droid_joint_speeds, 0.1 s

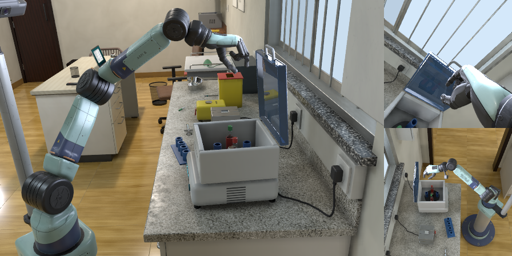R joints 78 -43 73 59 75 65 -23, 369 537 419, 28 33 -90, 59 69 43, 13, tips 15 27 124, 15 66 126, 6 44 74, -10 40 66, -21 39 59. Camera 1037 -322 666, -67 64 -38, 70 71 -5

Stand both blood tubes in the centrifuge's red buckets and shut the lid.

[0.47, 0.13, 0.17, -0.54, 0.22, -0.21, 0.14, 0.87, 0.000, 0.000, 0.000, 0.000, 0.000, 0.000, 0.000, 0.000, 0.000, 0.000, 0.000, 0.000, 0.000, 0.000, 0.000]
